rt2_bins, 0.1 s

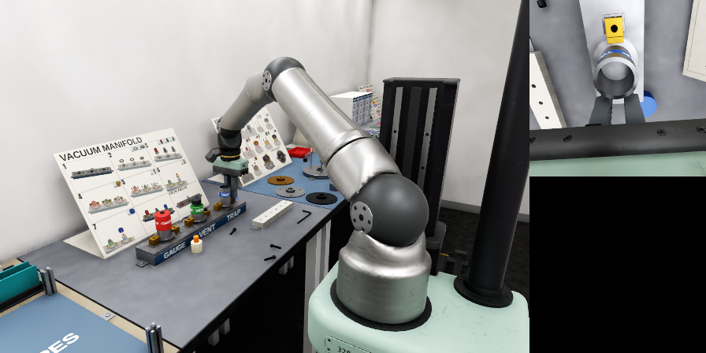R -299 -571 70, 0 -1 -100, 0 -100 1, 14. Base. Camera 582 108 494, -81 -50 -31, -53 85 -1

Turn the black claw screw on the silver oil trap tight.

0 127 124 128 128 128 128 226 128 128 128
